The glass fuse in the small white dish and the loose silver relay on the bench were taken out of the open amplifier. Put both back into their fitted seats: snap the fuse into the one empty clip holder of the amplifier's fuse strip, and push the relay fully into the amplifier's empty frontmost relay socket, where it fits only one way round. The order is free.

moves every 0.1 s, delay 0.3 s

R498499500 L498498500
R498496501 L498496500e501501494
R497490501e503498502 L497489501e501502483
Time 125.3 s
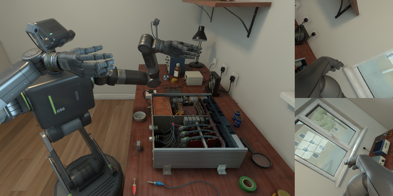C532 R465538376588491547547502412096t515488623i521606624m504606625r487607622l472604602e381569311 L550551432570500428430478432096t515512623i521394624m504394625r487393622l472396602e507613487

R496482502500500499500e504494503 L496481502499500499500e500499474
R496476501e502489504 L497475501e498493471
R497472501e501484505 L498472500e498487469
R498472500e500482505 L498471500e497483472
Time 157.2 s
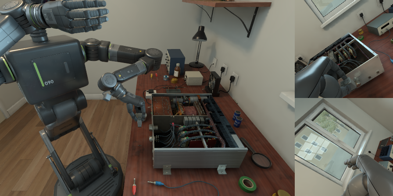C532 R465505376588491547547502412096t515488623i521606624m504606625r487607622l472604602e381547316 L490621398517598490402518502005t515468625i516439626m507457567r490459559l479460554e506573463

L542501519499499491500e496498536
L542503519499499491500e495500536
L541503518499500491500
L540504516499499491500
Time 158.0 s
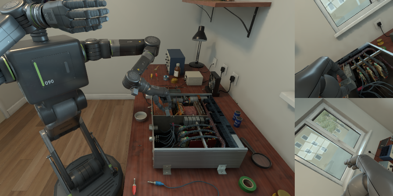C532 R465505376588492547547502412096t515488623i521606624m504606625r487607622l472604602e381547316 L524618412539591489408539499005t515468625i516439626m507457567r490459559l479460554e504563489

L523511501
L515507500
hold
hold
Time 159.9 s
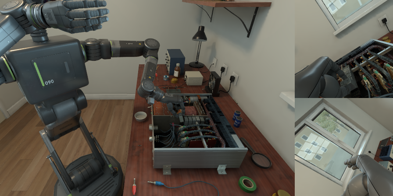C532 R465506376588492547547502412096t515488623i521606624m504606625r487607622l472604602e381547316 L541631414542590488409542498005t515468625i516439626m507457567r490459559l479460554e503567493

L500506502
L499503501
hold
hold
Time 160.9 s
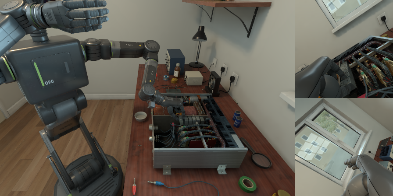C532 R465505376588491547547502412096t515488623i521606624m504606625r487607622l472604602e381547316 L542636415541590488409542499005t515468625i516439626m507457567r490459559l479460554e503570492

L498498500t500496499i500504499
L497499500t500499500i500501500
Lt500501500i500499500
Lt500502500i500498500
Lt500502500i500498500
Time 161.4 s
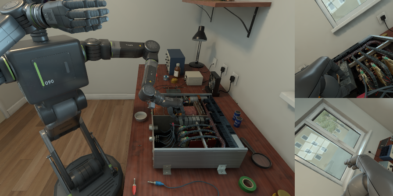C532 R465505376588491547547502412096t515488623i521606624m504606625r487607622l472604602e381547316 L541636415541590489409542499005t515468625i516439626m507457567r490459559l479460554e503570492

L499498500t500503500i500497500
L499497500
L499495500i499497500m500500501r500500501l500500501
L499495500e501495498
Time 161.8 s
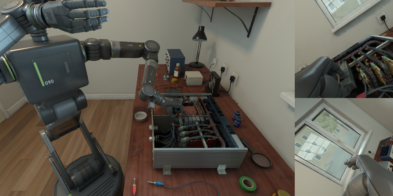C532 R465505376588491547547502412096t515488623i521606624m504606625r487607622l472604602e381547316 L541636415541590489409542499008t515470625i516437626m507457567r490459559l479460554e503570492

L499495500e501495498
L499495499m500500502r500500502l500500501e500498500
L500495500i500501499l500500502
L501495501t500499500m499499503r500500503
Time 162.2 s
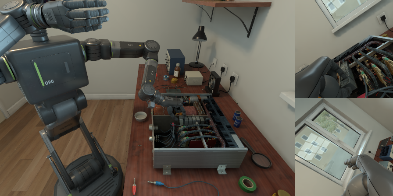C532 R465506376588491547547502412096t515488623i521606624m504606625r487607622l472604602e381547316 L541635415541590489409542499012t515472625i515434626m507457567r490459560l478460554e503569492

L501495501m499499503l500500502
L501493500i500501500m500500502r500500502
L501492499m500500502r500500502l500500501
Lm500500502l500500501
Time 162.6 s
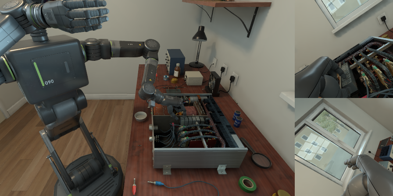C532 R465505376588491547547502412096t515488623i521606624m504606625r487607622l472604602e381547316 L542634415541590489409542499012t515472625i515434626m507456570r490459562l478460556e503568492

Lm500500502r500500502
Lm500500502l501501502
hold
hold
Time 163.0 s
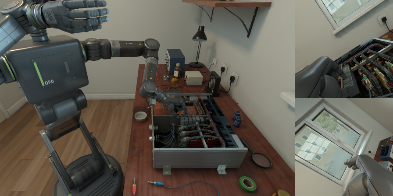C532 R465505376588491547547502412096t515488623i521606624m504606625r487607622l472604602e381547316 L542632415541590489409541499011t515471625i515435626m506456572r490459565l478460558e503568493

L497488499
L495478497
L495477496502499506500
L495485496504499513500
L495488495504499516500
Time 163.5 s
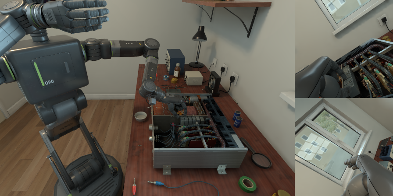C532 R465506376588491547547502412096t515488623i521606624m504606625r487607622l472604602e381547316 L542629415541590488409542499011t515471625i515435626m506456574r490460566l479461560e503567493

L494490495505500517500
L494490494505500518500e502488494
L494490494504499517500e503487490
L495491495503499514500e502491493
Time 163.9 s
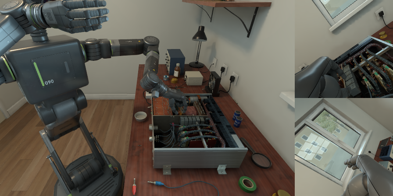C532 R465505376588491547547502412096t515488623i521606624m504606625r487607622l472604602e381547316 L540624413525597493403525500011t515471625i515435626m506456574r490460566l479461560e503564493

L495494497503500511500e502495493
L497494499502500506500e501496496
hold
hold
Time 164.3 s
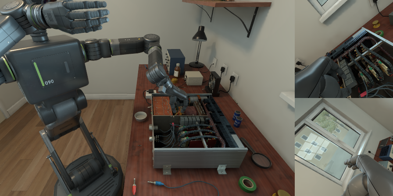C532 R465506376588492547547502412096t515488623i521606624m504606625r487607622l472604602e381547316 L537621411503600499400503500011t515471625i515435626m506456574r490460566l479461560e504560490

hold
hold
Lt500501500i500498500
Lt500510502i499488502
Lt500524502i499474502
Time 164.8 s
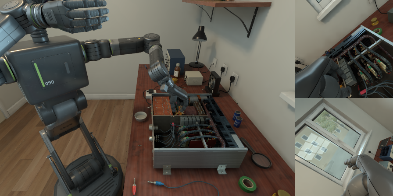C532 R465505376588491547547502412096t515488623i521606624m504606625r487607622l472604602e381547316 L537620411500600500400500500011t515471625i515435626m506456574r490460566l479461560e504558489

Lt500534499i500466498
Lt500530496i501474495
hold
hold
hold
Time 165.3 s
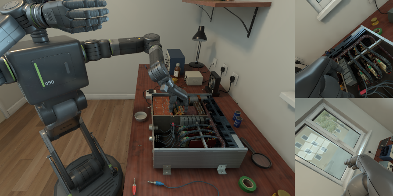C532 R465505376588491547547502412096t515488623i521606624m504606625r487607622l472604602e381547316 L537620411500600500400500500047t515494627i514408627m506456574r490460566l479461560e504558489

hold
hold
hold
hold
hold
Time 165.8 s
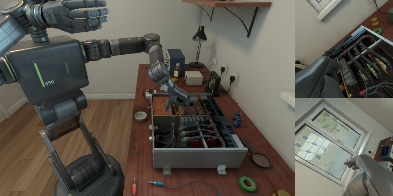C532 R465505376588491547547502412096t515488623i521606624m504606625r487607622l472604602e381547316 L537620411500600500400500500070t515512623i515399625m506456574r490460566l479461560e504559489

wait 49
L487499497t500490501i500504500
L475498495t500484501i500510500
L463498492500501500500t500485498
L458498491t500489492i500505497
L455498490500501500500t501488485i500507490
L455498491t501490486i501512483
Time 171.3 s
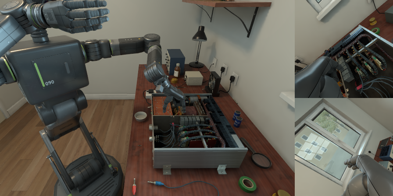C532 R465506376588492547547502412096t515488623i521606624m504606625r487607622l472604602e381547316 L531620410500600500400500500053t515500624i515408627m506456574r490460566l479461560e504559489

L456498491t501490490i501510485
L456498491t501490496i501509492e504497478
L455498490500501500500i501510498
L455499490t500497500i500505500
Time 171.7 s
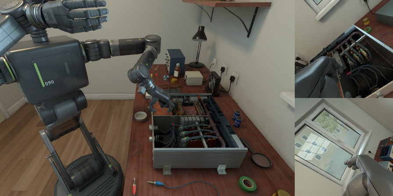C532 R465505376588491547547502412096t515488623i521606624m504606625r487607622l472604602e381547316 L513620406500600500400500501031t516485609i516421612m506456574r490460566l479461560e505559484

L455502491i501504500
L457507491501501501500i500502500
L463514492t500499500e498504465
L470522493t500500499i500502499r500500499e497501467
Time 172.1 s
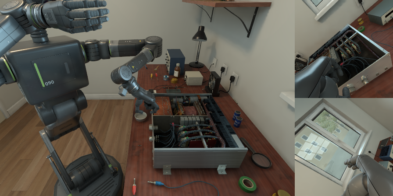C532 R465505376588491547547502412096t515488623i521606624m504606625r487607622l472604602e381547316 L496620402501600499400501502018t517476607i517430608m506456574r490460566l479461560e507559473

L479527495t500498499i500503499m500500497r500500497l500500498e497507475
L486531497t500499500i500501500m499500500r499500500l500501500e498514483
L493533498t500497500i500502500m500500499r500500499l500500499
L498534499t501499501i500498501m500500502r500500501l500500501
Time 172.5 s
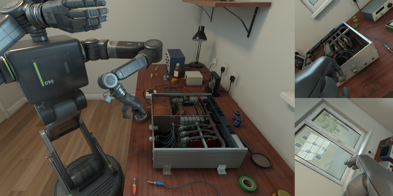C532 R465505376588491547547502412096t515488623i521606624m504606625r487607622l472604602e381547316 L482627399500600500400500503017t517476606i517433607m506456574r490460566l479461560e506561459

L499534500t501500500r500500501
L500533500m500500501
L501533500e497517497
L501532500e497519499
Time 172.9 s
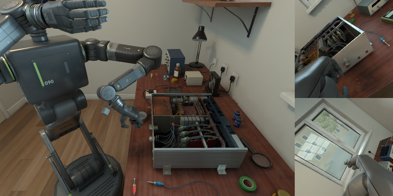C532 R465506376588491547547502412096t515488623i521606624m504606625r487607622l472604602e381547316 L480641398500600501400500503014t517474607i517433608m506457574r490460565l479461559e505568453

L502529500e497519501
L504525501
L506520500
L506519501
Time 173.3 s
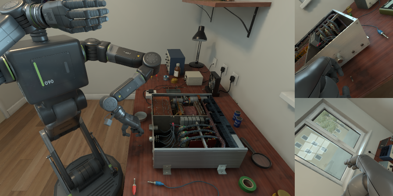C532 R465506376588491547547502412096t515488623i521606624m504606625r487607622l472604602e381547316 L480654398500600501400500503015t517474606i517432608m506457574r490460566l479461560e504575452

L506517500
L506515501
L504509500
hold
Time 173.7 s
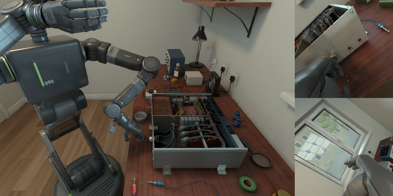C532 R465505376588491547547502412096t515488623i521606624m504606625r487607622l472604602e381547316 L483663398500600501400500503015t517474606i517432608m506457574r490460566l479461560e503581453

hold
hold
L502503502
L505508503499499500500
L507510504499498500500e500501502
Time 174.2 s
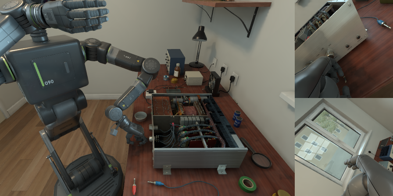C532 R465505376588491547547502412096t515488623i521606624m504606625r487607622l472604602e381547316 L484667398500600500400500503015t517474606i517432608m506457574r490460566l479461560e502583453

L505509503
L504507501
L502505500
L501502500
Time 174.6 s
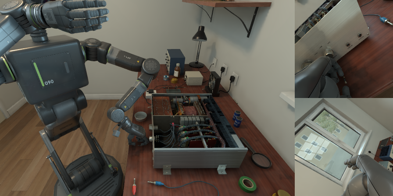C532 R465506376588491547547502412096t515488623i521606624m504606625r487607622l472604602e381547316 L487670399499600499400499501015t517474606i517432608m506457574r490460566l479461560e502584454

hold
hold
Lt500497500i500503500
Lt500495500i500505500
Li500505500
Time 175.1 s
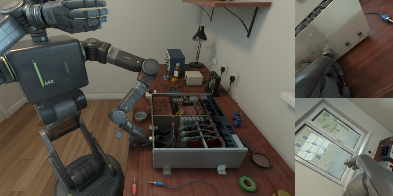C532 R465505376588491547547502412096t515488623i521606624m504606625r487607622l472604602e381547316 L488672399500600499400500501015t517474606i517432608m506457574r490460566l479461560e502585454

Li500505500
Lt500498500i501505500
Lt500502500i500501500
Lt500500499i500501499m500500499r500500499l500500499
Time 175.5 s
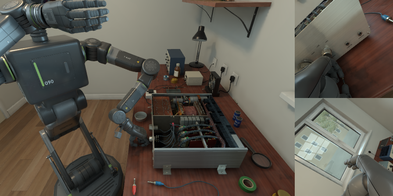C532 R465506376588491547547502412096t515488623i521606624m504606625r487607622l472604602e381547316 L488672399500600499400500501008t517470606i518437608m506457574r490460566l479461560e502585454

Lt500498498i500502498m500500497r500500497l501500497
Lm500500497
Lt501497499i501504499m500500497r500500497l501500497
Lm500500497r500500497
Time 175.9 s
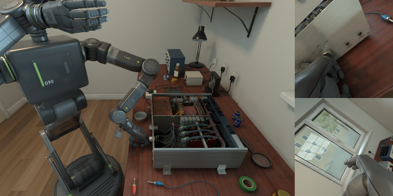C532 R465506376588491547547502412096t515488623i521606624m504606625r487607622l472604602e381547316 L488672399499600499400499501008t517470606i518438607m506457573r490460565l478461559e502585454

L498497500m500500497r500500497l500500498
L496495500m500500497r500500497l500500498
L495493500
L494492500t499498499m500500497r500499498l500499498
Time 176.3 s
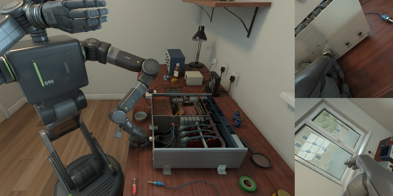C532 R465505376588491547547502412096t515488623i521606624m504606625r487607622l472604602e381547316 L488672399500600499400500501007t518469606i518438608m506457569r490460561l479461556e502585454

L493491500
L493490501
L492490500m500499499r500499499l500499499
L493491501
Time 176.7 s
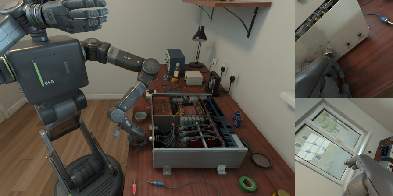C532 R465505376588491547547502412096t515488623i521606624m504606625r487607622l472604602e381547316 L486670399499600499400500501007t518469606i518438608m506456566r490460559l479460553e502584454

L495493500
hold
hold
hold
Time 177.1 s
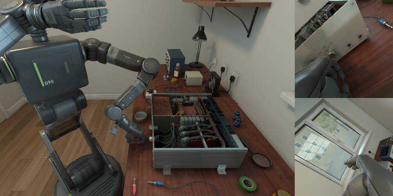C532 R465505376588491547547502412096t515488623i521606624m504606625r487607622l472604602e381547316 L483666399499600499400499501007t518469606i518438608m506456564r490458558l478459552e502583454

hold
hold
L499500501
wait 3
L499487501
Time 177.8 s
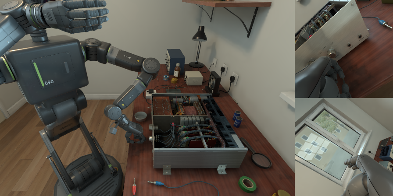C532 R465505376588491547547502412096t515488623i521606624m504606625r487607622l472604602e381547316 L483666399499600499400499501007t518469606i518438608m506456564r490458558l478459552e502583454

L499474501e504485502
L500460500e506477504
L499452500e506474505
L499447500e506472507
L499447500e505472507
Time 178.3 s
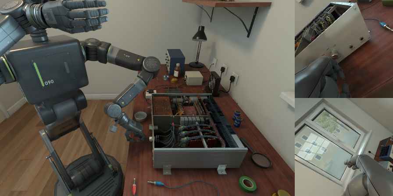C532 R465506376588491547547502412096t515488623i521606624m504606625r487607622l472604602e381547316 L483662399500600499400500501007t518469606i518438608m506456564r490458558l478459552e503581454

L501448501e504472508
L505449502e504472513
L516454506500500499500e503473522
L527462509500500497500
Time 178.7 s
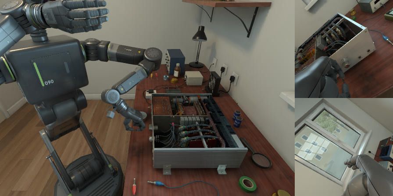C532 R465505376588491547547502412096t515488623i521606624m504606625r487607622l472604602e381547316 L483642399500600499400500501007t518469606i518438608m506456564r490458558l478459552e506570457

L537476513499500495500
L544488515498500494500
L547497517498500494500
L548501517499500494500
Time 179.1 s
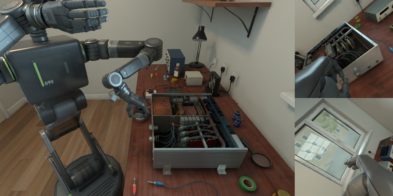C532 R465506376588491547547502412096t515488623i521606624m504606625r487607622l472604602e381547316 L490623401501600499400501501007t518469606i518438608m506456564r490458558l478459552e507559465

L547503516499500494500e495500534
L547503516498500494500e493500529
L548502516498500494500
L547502517498499494500
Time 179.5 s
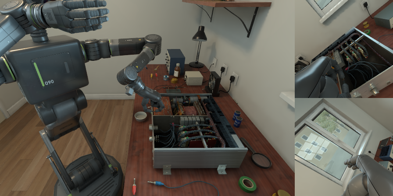C532 R465505376588491547547502412096t515488623i521606624m504606625r487607622l472604602e381547316 L509621407509600497400509501007t518469606i518438608m506456564r490458558l478459552e506558482

L547503517498499494500
L547502516498500494500
L547502515498500494500
L547503516499500494500
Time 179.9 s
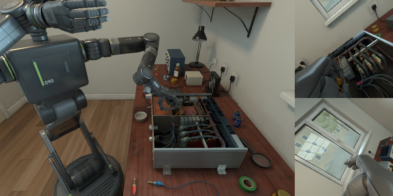C532 R465506376588492547547502412096t515488623i521606624m504606625r487607622l472604602e381547316 L529622414516599495401516500007t518469606i518438608m506456564r490458558l478459552e503559493

L546503515499500494500e498500506
L545504514498500494500
L540508510
L533512507499500497500
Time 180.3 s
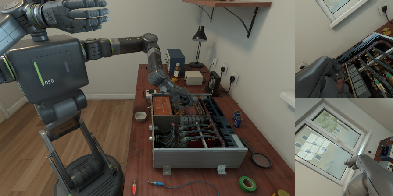C532 R465506376588492547547502412096t515488623i521606624m504606625r487607622l472604602e381547316 L549624421524597493403524500007t518469606i518438608m506456564r490458558l478459552e501561499

L527516502
L523518501
L520517500
L517515500
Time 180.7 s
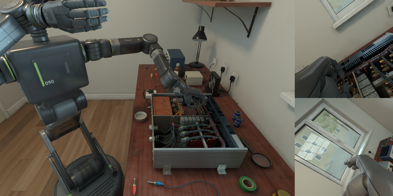C532 R465505376588491547547502412096t515488623i521606624m504606625r487607622l472604602e381547316 L567628425529595491404529500007t518469606i518438608m506456564r490458558l478459552e501562499

L510508499
hold
hold
hold
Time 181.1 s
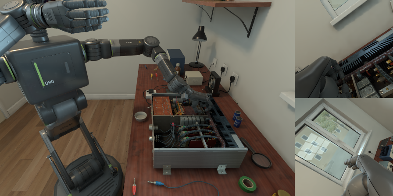C532 R465505376588491547547502412096t515488623i521606624m504606625r487607622l472604602e381547316 L576635426530595491405530500007t518469606i518438608m506456564r490458558l478459552e503565494

hold
hold
hold
L498498500
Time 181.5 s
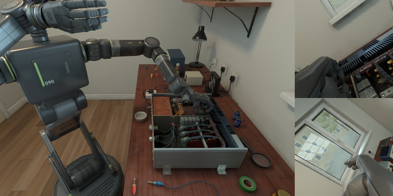C532 R465505376588491547547502412096t515488623i521606624m504606625r487607622l472604602e381547316 L577636426530595491405530500007t518469606i518438608m506456564r490458558l478459552e503565493

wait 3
L500501500500500502500
L500504501500501503500
L500505501
L499504501500501501500
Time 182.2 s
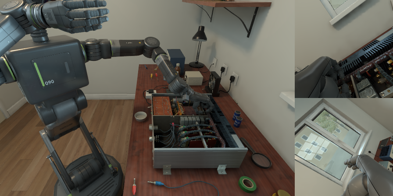C532 R465505376588491547547502412096t515488623i521606624m504606625r487607622l472604602e381547316 L577636426530595491405530500007t518469606i518438608m506456564r490458558l478459552e503565493

L499503500
L499502500
L498501500
hold
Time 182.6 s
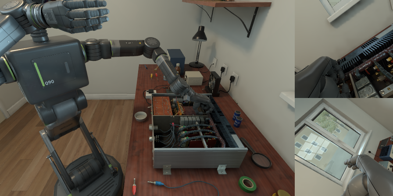C532 R465506376588492547547502412096t515488623i521606624m504606625r487607622l472604602e381547316 L577639426527596491404527501007t518469606i518438608m506456564r490458558l478459552e503566492

hold
hold
L499499500501499499500
L499500500
L499501500
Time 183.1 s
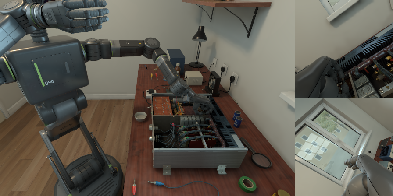C532 R465505376588491547547502412096t515488623i521606624m504606625r487607622l472604602e381547316 L577639426527596491404527501007t518469606i518438608m506456564r490458558l478459552e503566492

L499502501500500499500e501497497
Le501497497
hold
hold
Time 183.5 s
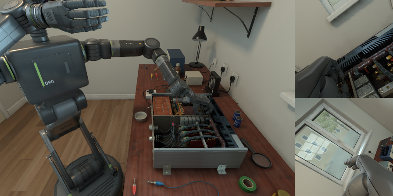C532 R465505376588491547547502412096t515488623i521606624m504606625r487607622l472604602e381547316 L577640426528596492404528500007t518469606i518438608m506456564r490458558l478459552e503566492

hold
L499500500
L498499500
L498500500
hold
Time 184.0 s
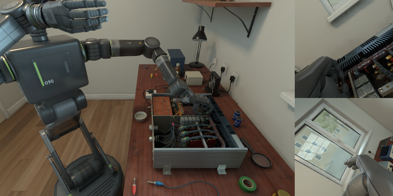C532 R465506376588491547547502412096t515488623i521606624m504606625r487607622l472604602e381547316 L577640426528596491404528500007t518468606i518438608m506456564r490458558l478459552e503565491

hold
L498499500
hold
hold
